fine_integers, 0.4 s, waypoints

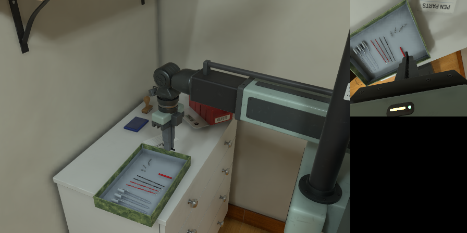R 131 637 922, -1 0 -100, 98 -20 0, 5. Camera -672 214 1587, 77 38 -52, 44 -90 -1
13132,63701,92153,-24321,-19838,64,489

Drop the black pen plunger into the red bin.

27830,64593,92095,-25758,-17862,77,43
